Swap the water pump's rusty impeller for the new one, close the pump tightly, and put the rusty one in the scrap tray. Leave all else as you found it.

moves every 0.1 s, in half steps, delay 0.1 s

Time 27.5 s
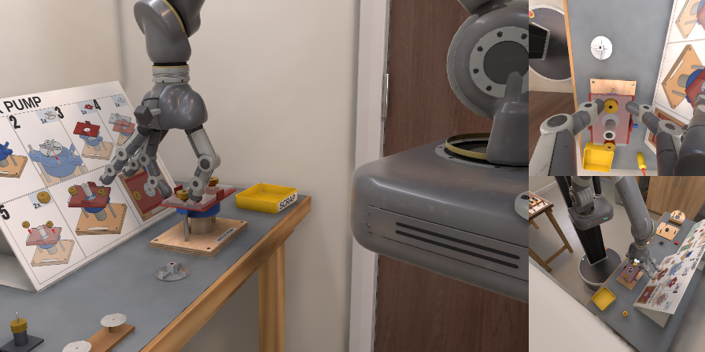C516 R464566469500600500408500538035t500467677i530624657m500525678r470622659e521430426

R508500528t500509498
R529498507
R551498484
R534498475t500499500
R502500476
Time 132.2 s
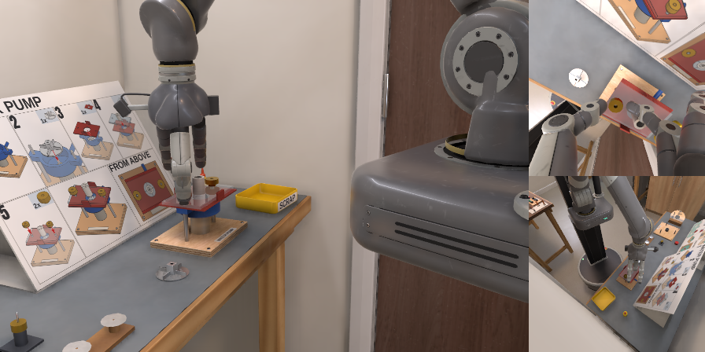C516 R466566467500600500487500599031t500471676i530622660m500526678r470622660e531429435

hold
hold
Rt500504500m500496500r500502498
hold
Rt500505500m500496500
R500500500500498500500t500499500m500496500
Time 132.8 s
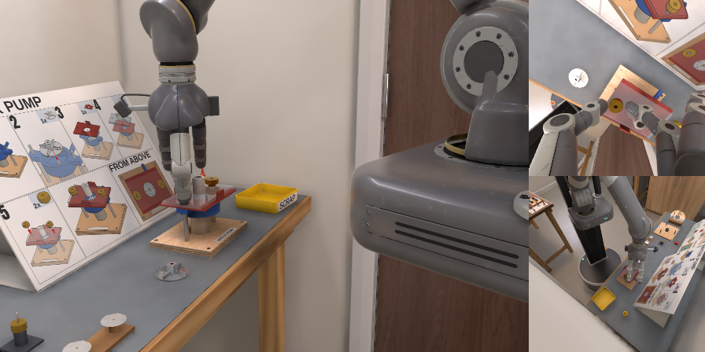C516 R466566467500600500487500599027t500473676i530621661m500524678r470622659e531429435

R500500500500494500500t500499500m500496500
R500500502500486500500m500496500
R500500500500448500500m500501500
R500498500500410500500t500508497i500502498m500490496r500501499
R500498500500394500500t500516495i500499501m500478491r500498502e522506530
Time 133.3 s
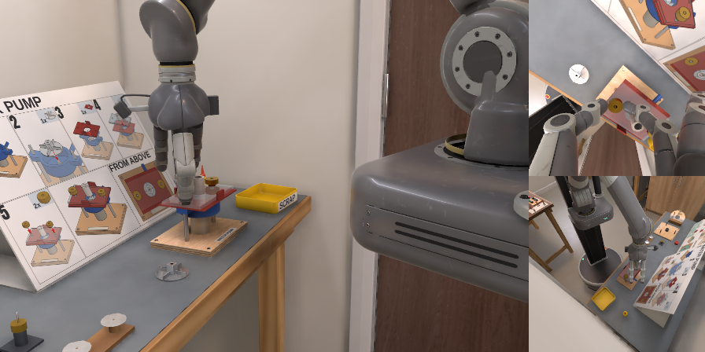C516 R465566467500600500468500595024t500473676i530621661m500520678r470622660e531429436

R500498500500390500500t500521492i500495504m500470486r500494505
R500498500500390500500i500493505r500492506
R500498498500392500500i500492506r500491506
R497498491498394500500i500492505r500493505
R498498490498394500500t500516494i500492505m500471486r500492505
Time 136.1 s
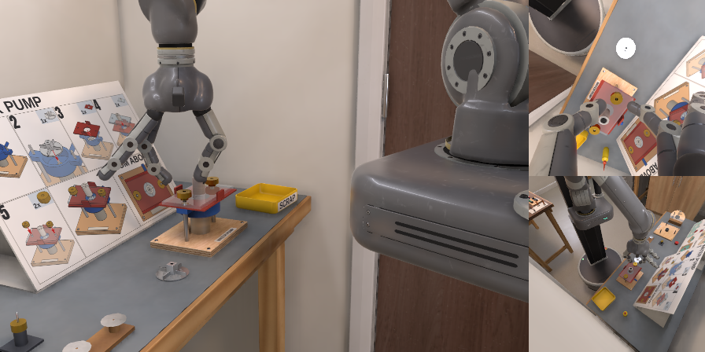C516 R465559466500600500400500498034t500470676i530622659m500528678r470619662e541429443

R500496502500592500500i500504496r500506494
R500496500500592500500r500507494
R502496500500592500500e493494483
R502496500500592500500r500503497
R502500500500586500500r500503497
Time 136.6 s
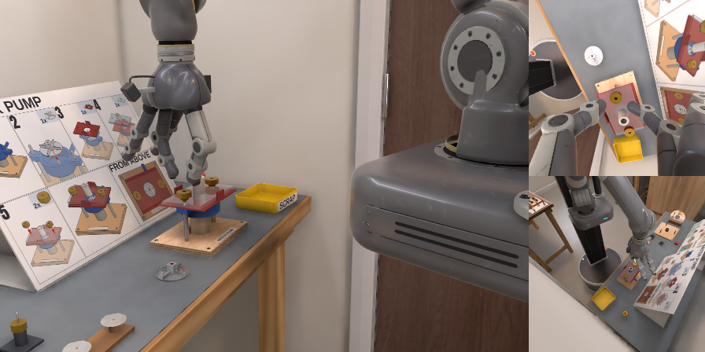C516 R466558467500600500436500577034t500470676i530622659m500528678r470623659e537427437

R500502500500576500500r500503497
R500506500500558500500
R500508500500538500500
R500510500500518500500r500504496
R500510500500506500500r500504496
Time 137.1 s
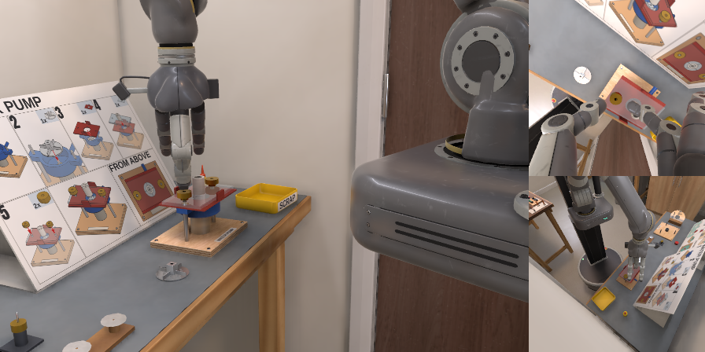C516 R466559467500600500487500599034t500470676i530622659m500528678r470622659e534427434

hold
Rr500503497
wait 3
Rr500503497
hold
hold
R500502500t500502500i500502498m500496499
R500506500t500505499i500499500m500492498r500502498
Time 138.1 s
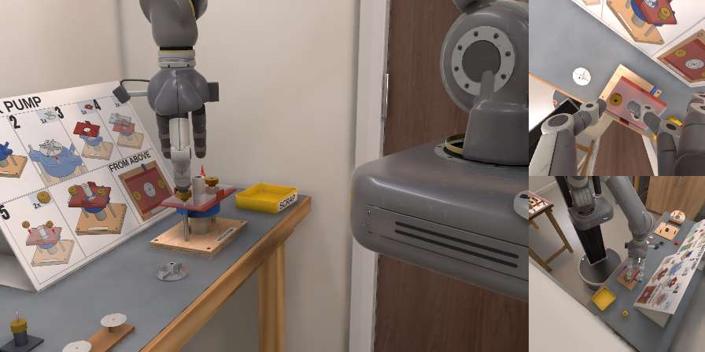C516 R466560467500600500488500599034t500470676i530622659m500528678r470620661e534427434

R500510500t500501500i500504496m500499500r500503497
R500512500i500505496
R500514500i500505496r500503497
R500514500i500504496
R500512500r500506494
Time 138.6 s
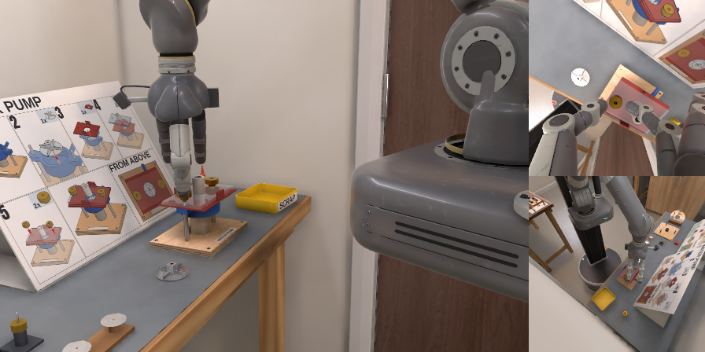C516 R466563467500600500488500599030t500472676i530623658m500526678r470618663e533428435

R500512500i500502498
R500510500i500503497
R500506500
Ri500504496
hold
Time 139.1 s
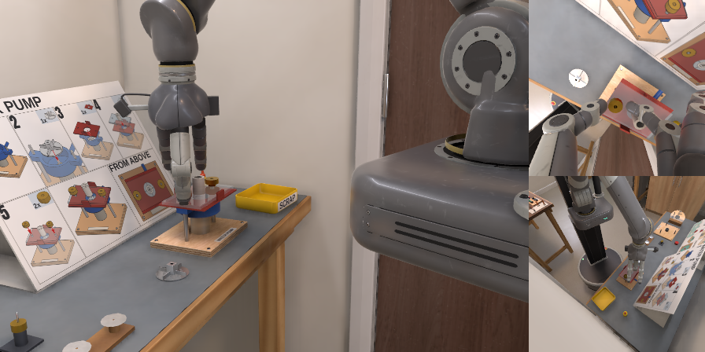C516 R466566467500600500488500599031t500472676i530621660m500526678r470619662e531429436

hold
Rt500505500i500503497m500495500
R500500500500498500500
Rm500495500
R500500500502498500500t500499500m500495500
R500500502502496500500m500495500
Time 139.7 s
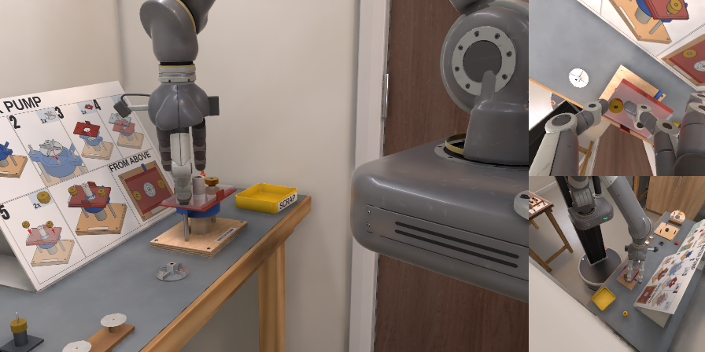C516 R466566466500600500486500599023t500474676i530620661m500521678r470619662e531429436

R500500500500486500500t500501500m500499500
R500500500500448500500t500510497i500502498m500489496r500504496
R500498500500410500500t500518494i500499501m500478490r500501499e518506527
R500498500500392500500t500523491i500495504m500469485r500497503
R500498500500390500500i500493505r500495504
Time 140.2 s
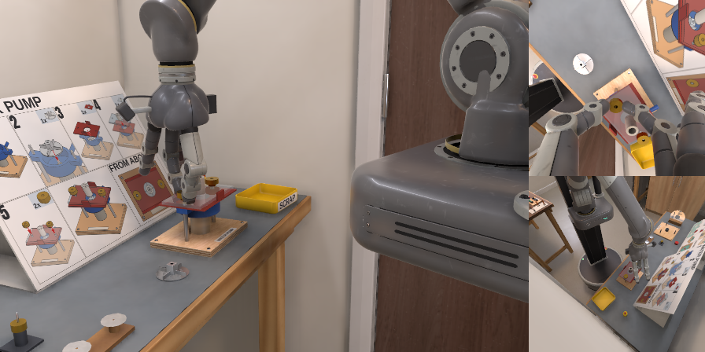C516 R465566466500600500442500581018t500476675i530619662m500518678r470617664e533430439

R500496500500392500500i500493505r500494504
R500496500500392500500i500492505r500494504
R497498493500394500500i500492505m500470485r500495503
R498498490500394498500t500518493i500492505r500494504
R499498494500394498500i500492505m500469485r500494504e517514531
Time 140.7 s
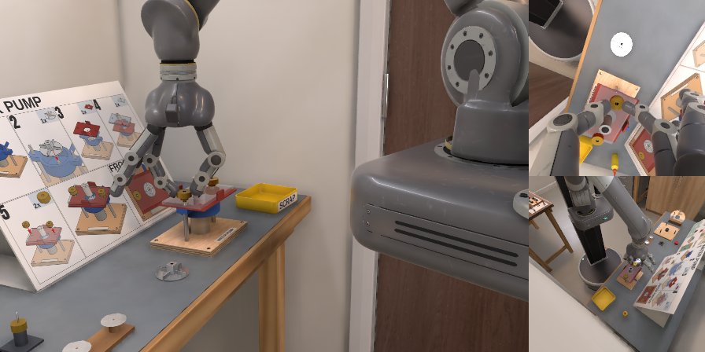C516 R465565467499600501400499492016t500479675i530607670m500518678r470609670e538432446

R503504496498396500500t500517493m500473487r500494503
R509508497498428500500t500511496m500478490r500498501
R509510497498470498500i500499500m500477489r500499500
Rt500511495m500476488r500497501
R506510499i500499500
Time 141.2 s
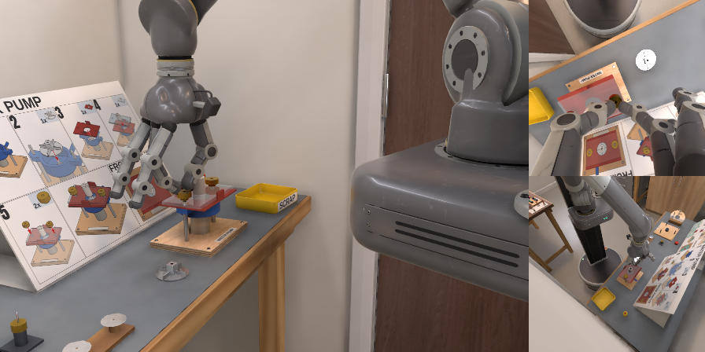C516 R465563466499600500425500434003t500486672i530600674m500512675r470602673e542434451

Rt500511495i500497501r500495502
Ri500496502r500495502
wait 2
R508508499t500510496i500499500m500478489r500499500
R508504499t500502499i500509495m500488495r500510495
R508498499t500491502i500517490m500505500r500520489
R506492499t500484503i500522487m500515502r500521487
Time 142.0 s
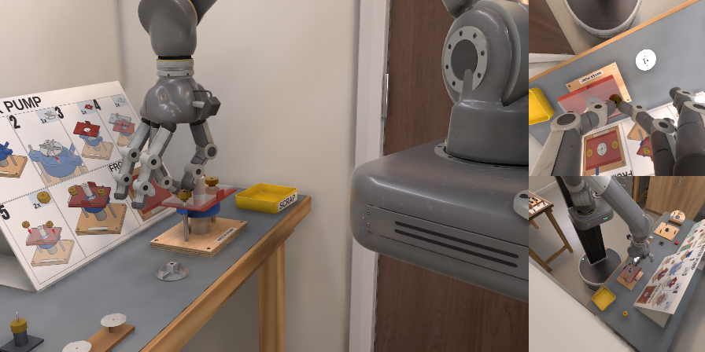C516 R465563466499600500425499434003t500486672i530597675m500512675r470597675e542434451

R506486501500508500500i500519487m500517503r500519487
R502482500500518500500i500513490r500513490
R500486500500538498500t500495501m500505501
R498490500500556500500
R498492500500574500500m500499500
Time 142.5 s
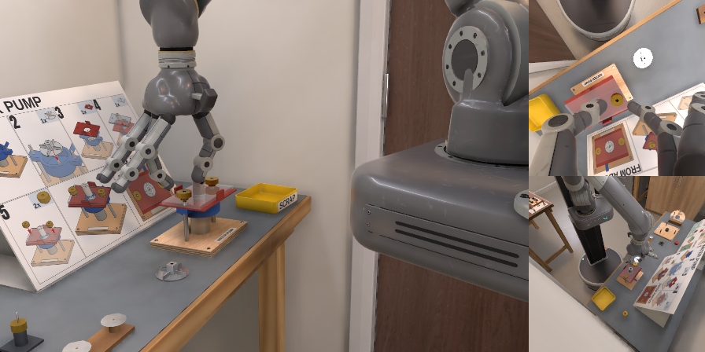C516 R466560466500600500413500452035t500471675i530624658m500529678r470624657e542431447

R502494500500586500500
R502496500500592500500
R500496500500592500500
R500496500500592500500e491494482
R500496500500592500500
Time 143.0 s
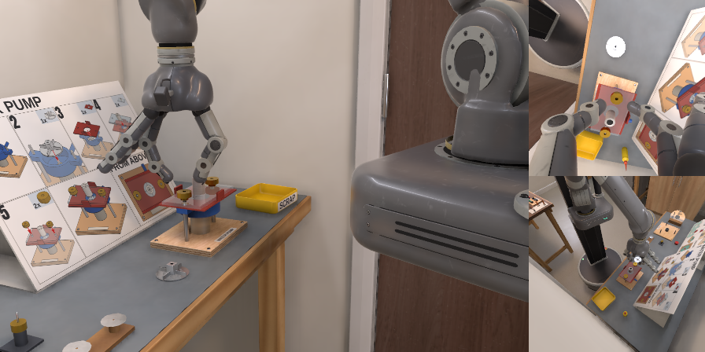C516 R465558466500600500405500533034t500470676i530624657m500528678r470625657e539428440

R502496500500592502500
R500496500500592502500
R502498500500586500500
R500502502500576500500
R500508500500558500500
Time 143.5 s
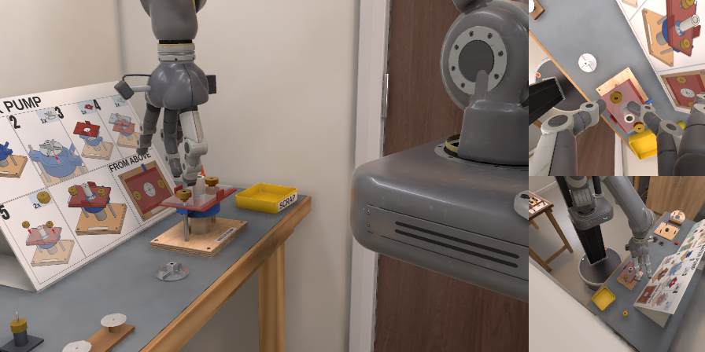C516 R466558467500600500456500590034t500470676i530624657m500528678r470625657e537427436

R500510500500538500500
R500510500500518500500
R502508500500506500500
hold
hold
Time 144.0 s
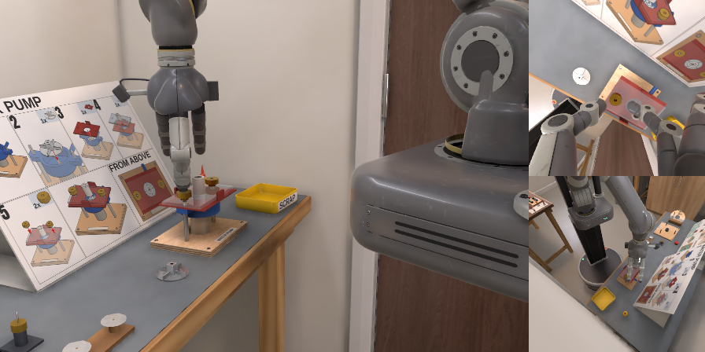C516 R466560467500600500488500599034t500470676i530624657m500528678r470625657e534427435

hold
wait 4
R498504500t500502500m500496499
R498506500t500505499i500498502m500492498r500497502
R500510500t500502499i500500499m500497499r500499500
R500512500t500500501m500502501r500501499
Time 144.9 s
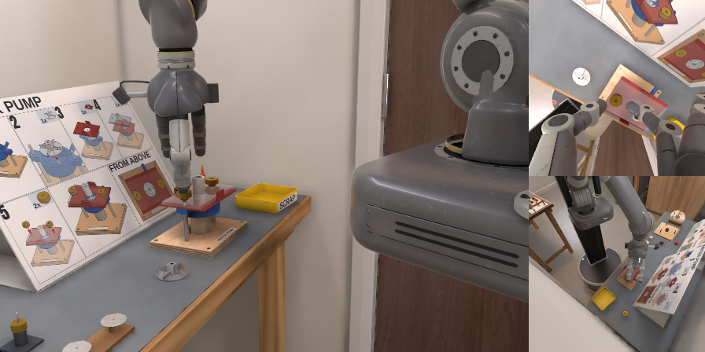C516 R466561467500600500488500599029t500471676i530624658m500525677r470624658e534427435

R500514500t500498501i500502498
R498514500i500503497
R500514500i500503497
R500512500i500505496
R500510500i500503497
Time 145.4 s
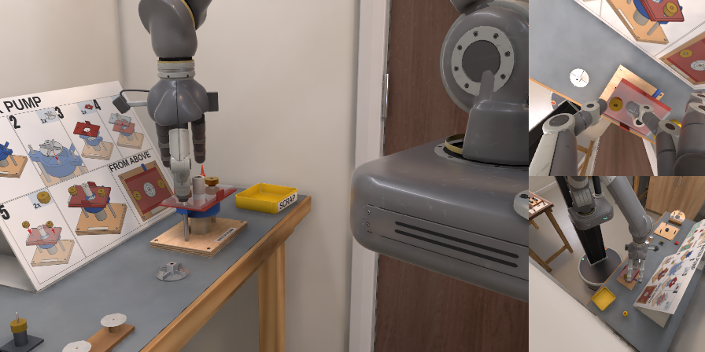C516 R465565467500600500488500599031t500471676i530620661m500526678r470625657e532429437

hold
Ri500505496
Ri500503497
hold
Ri500505496
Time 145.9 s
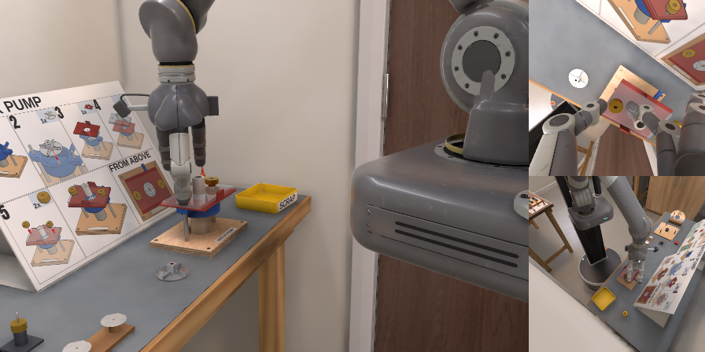C516 R465566466500600500488500599031t500471676i530620661m500526678r470625657e532429437

Rt500505500i500505495m500495500
hold
R500502500498498500500t500505500m500494500
Rt500501500i500504496m500494500
R500500502500498500500m500494500
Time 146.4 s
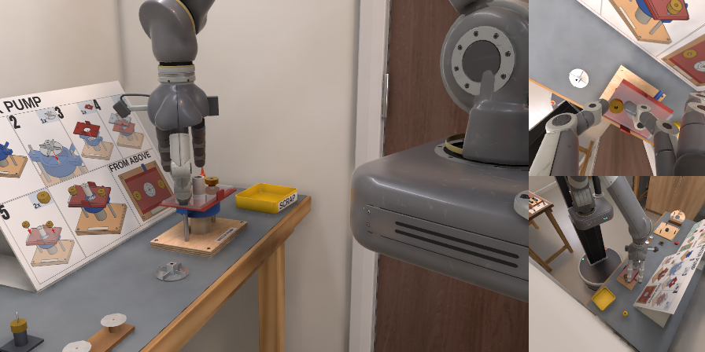C516 R465566466500600499487501599022t500475676i530620661m500521679r470625657e532430437

R500500500500496500500t500508497i500504497m500489496r500497502
R500500500500486500500t500517494i500500499m500479490r500493506
R500500500500448500500t500523491i500496503m500470485r500493506
R500498500500408502500i500492506r500492506e520506525
R502498500500392502500t500523491i500492506r500492506
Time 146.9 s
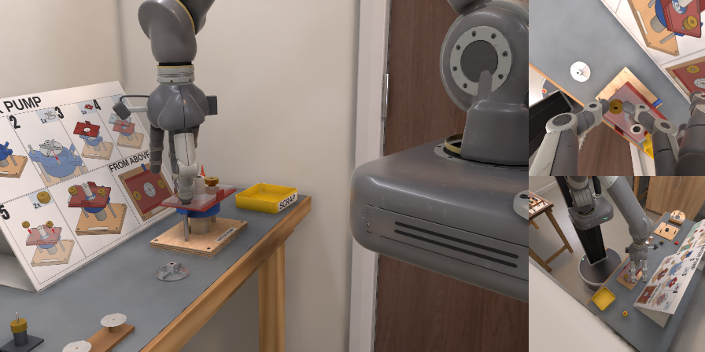C516 R465566466500600500459500591018t500476676i530618662m500518678r470618662e532430438

R505496505500390500500i500492506r500492506
R502496502500392500500i500492505r500492505
R498496500500392500500t500521491i500492505r500492505e520510529
R497498495500392500500i500492505m500470485r500492505
R497498491500394500500t500519492i500492504m500469485r500492505
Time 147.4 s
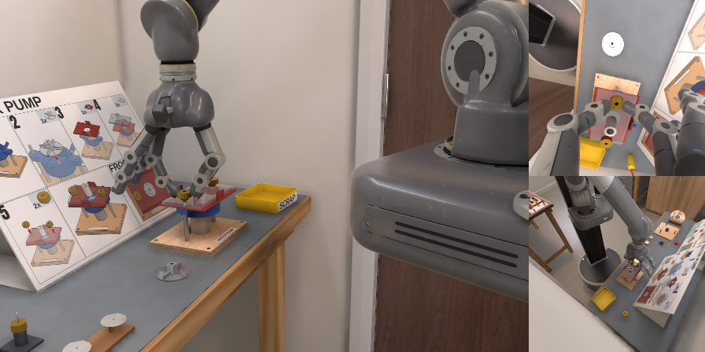C516 R466565467500600500401500512017t500478675i530606671m500519678r470606671e538432446

R499498494500394502500i500494503r500493504
R499500496498396500500
R505504493498426498500t500515494i500496502m500476488
R507508495500470498500t500510496m500478489
Rt500511495m500478489r500499500
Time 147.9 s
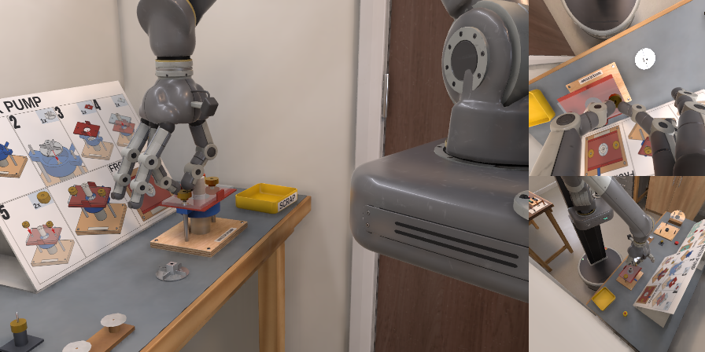C516 R464564466499600500424500434003t500485672i530597675m500512675r470599675e542434452

R508510499498500500500t500512495m500477489
Ri500499500r500498500
Rr500497501
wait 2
R506508499t500511495i500501500m500478489r500501500
R506504499t500503499i500510495m500489495r500510495
R506498499t500491502i500520489m500506501r500520489
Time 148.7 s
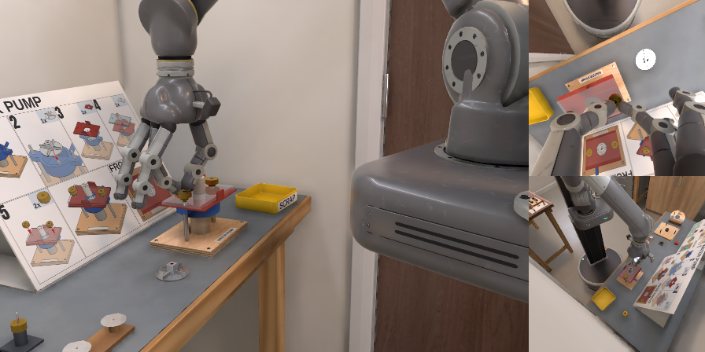C516 R464564466499600500425499434003t500486673i530595676m500512675r470595676e542434452

R506492499t500484503i500521487m500515502r500521487e506498503
R506486499500508498500t500483503i500516489m500517503r500517488e506494499
R502484500500520498500t500489502i500511491m500512502r500512490
R498486500500538500500t500495501i500508493m500505501
R500488500500556500500m500501500
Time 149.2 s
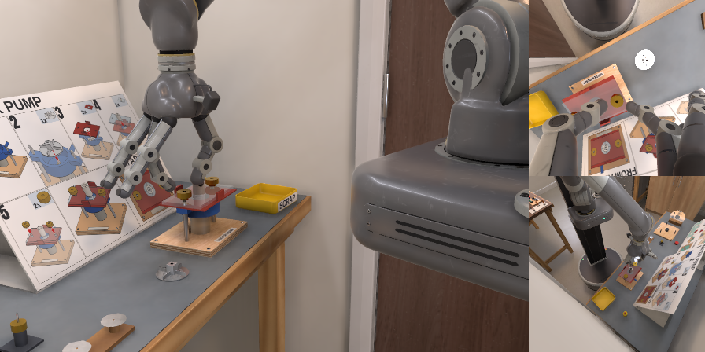C516 R465561466500600500420500439033t500471675i530620661m500527678r470620661e544433451

R502492500500574500500
R500496500500586500500
R500496500498590500500
R500496502498592500500
R500496502500592500500
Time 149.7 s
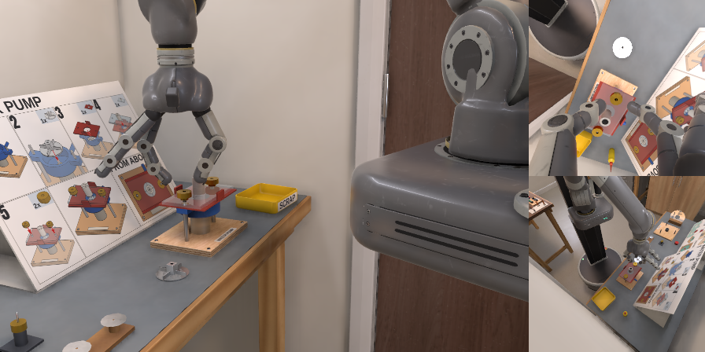C516 R465559466500600500401500515035t500470676i530625657m500528678r470624657e540429443

R500496500500592500500
R500494500500592500500e493494481
R502496500500592500500
R502498500500586500500
R500502500500576500500
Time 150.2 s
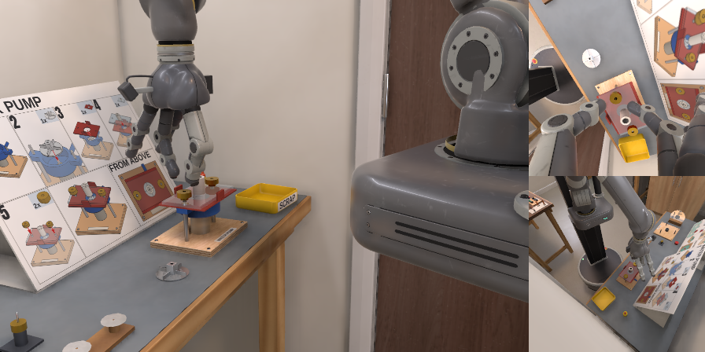C516 R465558467500600500443500582035t500470676i530625657m500528678r470624657e538428438

R500506500500556500500
R500510500500538500500
R500510500500520500500
R500508500
R500504500
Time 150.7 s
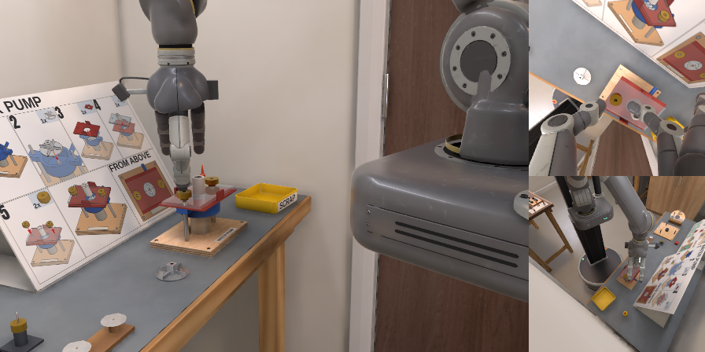C516 R465559467500600500487500599035t500470676i530625657m500528678r470624657e535427436

R502502500
R502500498500500500500
R500500500
hold
R500500500
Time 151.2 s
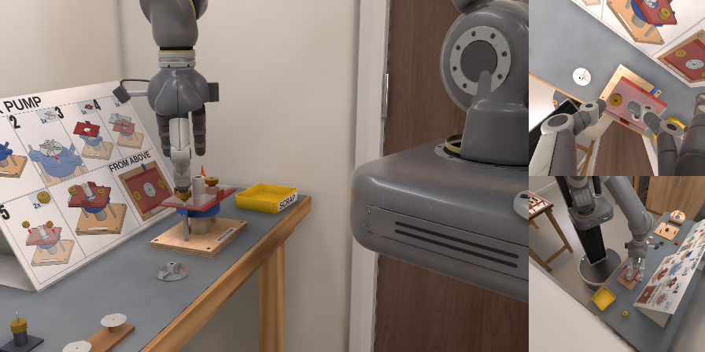C516 R466560467500600500488500599035t500470676i530625657m500528678r470624657e535427436

hold
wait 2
R500502500t500502499i500499501m500497499
R500504500t500506499i500495504m500491498r500496504
R500510500t500502499i500499501m500497499r500500501
R500512500t500506499i500496504m500492498r500495504
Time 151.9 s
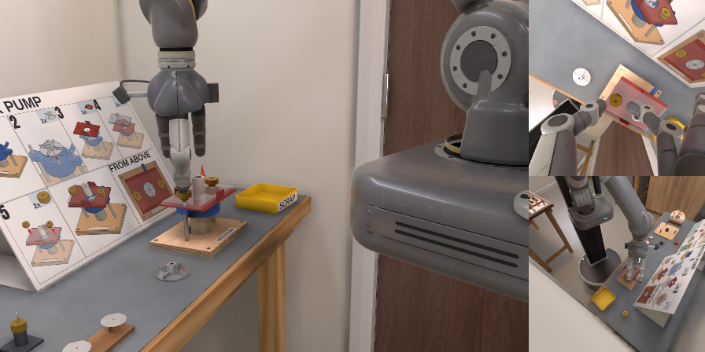C516 R465561467500600500488500599030t500471675i530624658m500525677r470624657e535428436

R500514500t500499501i500503498m500504502r500501499
R500514500t500498501m500504502r500503497
R500514500r500505496
R500512500r500505496
R500508500m500501500
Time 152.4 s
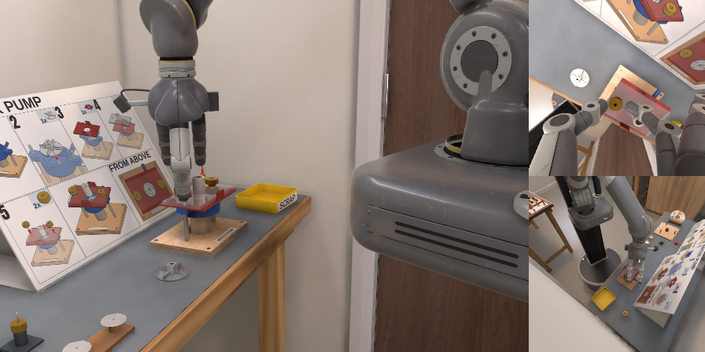C516 R465565467500600500488500599030t500472676i530623658m500526678r470622659e533429438

R500506500
hold
Rr500502498
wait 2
Rt500505500m500494500r500502498
R502500500500498498500
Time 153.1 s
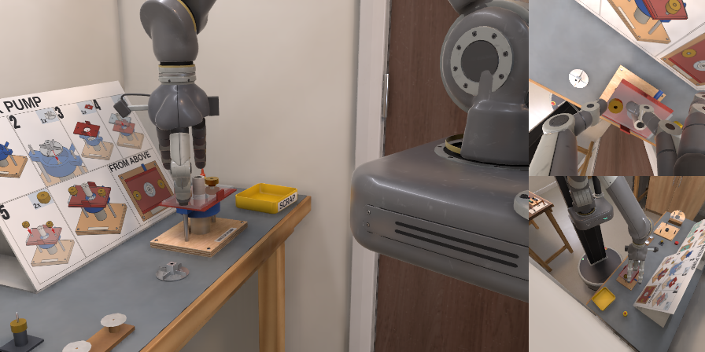C516 R465566467500600500488500599031t500472676i530623658m500526678r470623659e532430438

Rt500505500
R500500500500498500500t500499500m500494500
R500500502500496500500m500498500
R500500502500486500500t500508497i500499500m500488495r500501499
R500500500500448500500t500518494i500496503m500478490r500497502
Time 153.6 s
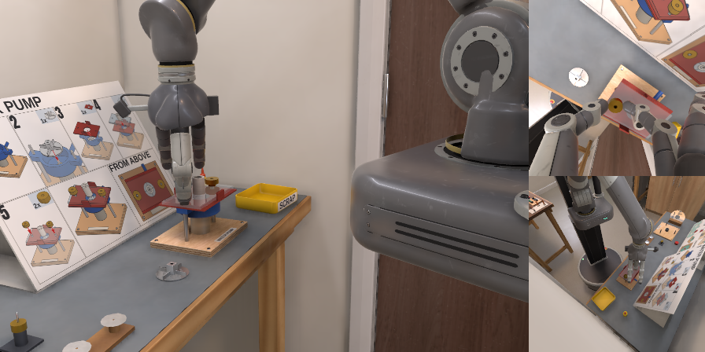C516 R465566467500600500482500598022t500474676i530623659m500519678r470622660e532430438

R500498498500410500500t500524491i500493506m500470485r500494505e518504525
R500496500500394500500i500493505m500471486r500493506
R502496502500392500500i500495504m500471486r500494504
R500496500500394502500i500495503r500495503
R498498500500394500500i500494504m500470486r500495503
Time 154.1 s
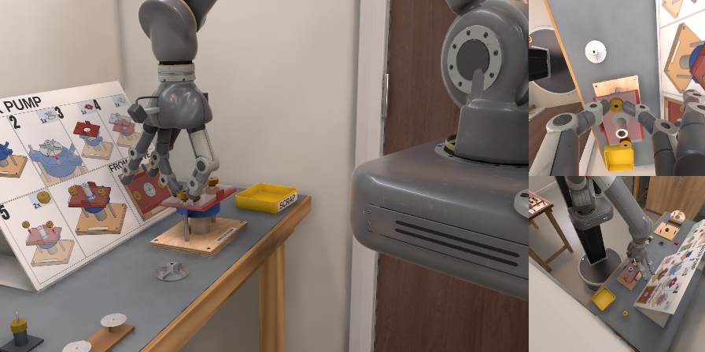C516 R466565467500600500414500552018t500477675i530612667m500519678r470611668e536431444

R497498493498394500500t500519492r500493504
R496498489498394500500i500494504r500492505e520514529
R499500492500394500500e521516532
R503506494500394500500t500515494m500478490r500495503
R507508497498422498500i500500499m500478489r500498501
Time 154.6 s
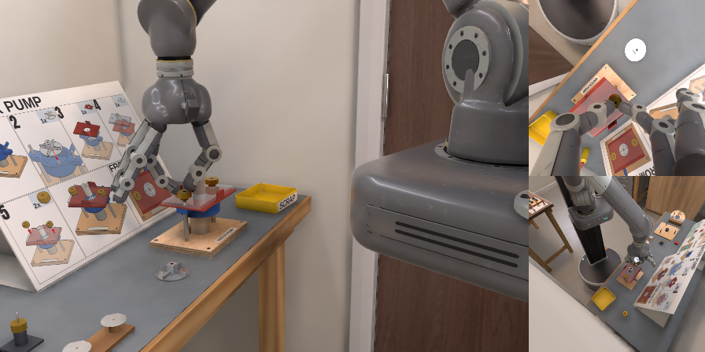C516 R464563467499600501416500446003t500485672i530604673m500512675r470601674e542434452

R509510495498466498500t500510496i500501499m500478489
R509510497t500511496i500499500m500477489r500499500
Ri500495502r500499500
Rr500498501
Ri500495502r500497501
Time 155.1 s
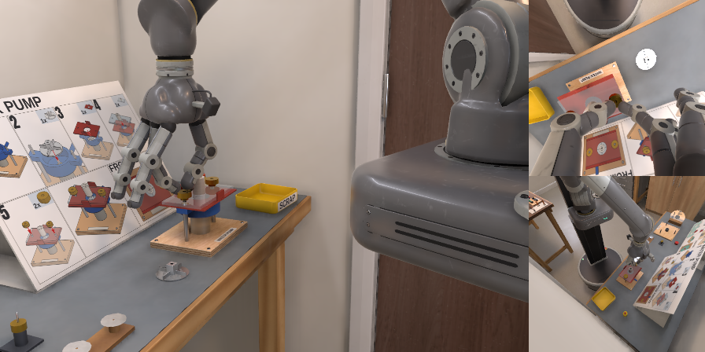C516 R464563466499600501425500434003t500486673i530600674m500512675r470599674e543435453

Ri500495502r500497501
hold
Rr500498501
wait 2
R509510497t500507497i500503499m500481491r500503498
R509506497t500497500i500514493m500495497r500515492
R509502497t500487503i500522487m500511502r500522487
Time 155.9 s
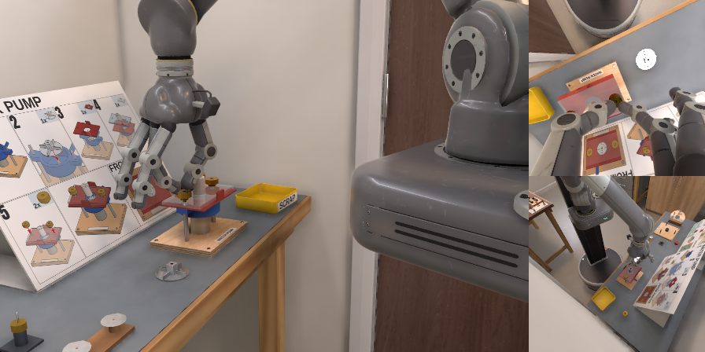C516 R464563466499600501425500434003t500486673i530597675m500512675r470597675e543435453

R509496497t500484503m500516502r500525483
R504488499500506498500t500482504i500516489m500518503r500515488
R500482500500512500500t500491502i500511491m500509502r500509493
R498484500500528500500t500497501r500504497
R500488500500548500500m500499500
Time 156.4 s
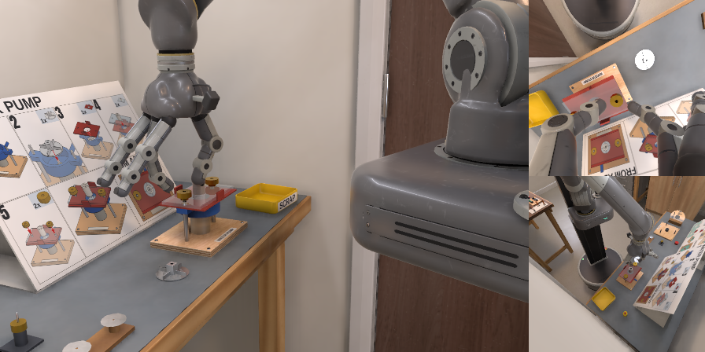C516 R465560466500600500418500443037t500469676i530623658m500529678r470625657e544433451

R500492500498568500500
R500494500498582500500
R500494502500590500500
R500496500500592500500
R500496500500592500500e491492480
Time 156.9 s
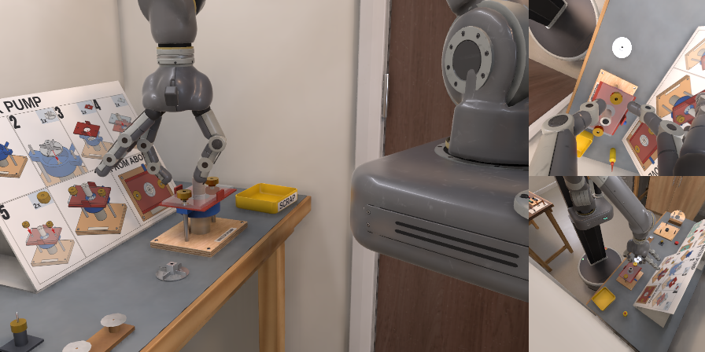C516 R465559466500600500401500517035t500470676i530625657m500528678r470625657e541430444

R502496502500592500500
R502496502500594500500
R500496500500592500500
R500498500500588500500
R502500500500582500500
